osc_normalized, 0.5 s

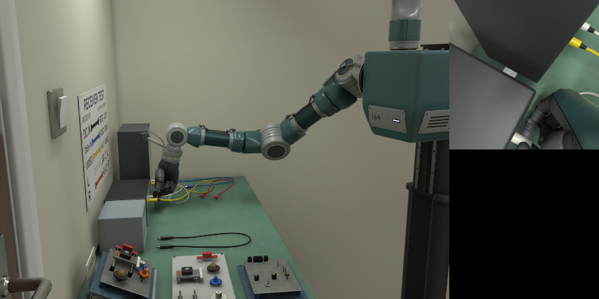R 612 -450 38, 41 50 -77, -11 -81 -58, 0, tips 18 36 106, 18 56 108, 7 45 63, -10 43 56, -22 42 51. Base. Camera 874 922 495, -34 -92 -21, -94 35 -1

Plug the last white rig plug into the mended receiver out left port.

[-0.038, -0.043, 0.076, 0.000, 0.000, 0.000, 0.85, -0.001, -0.034, 0.001, -0.007, 0.050, 0.001, 0.000, -0.002, 0.021, 0.002, -0.009, 0.026, -0.005, -0.001, 0.015, 0.002, -0.001, 0.001]
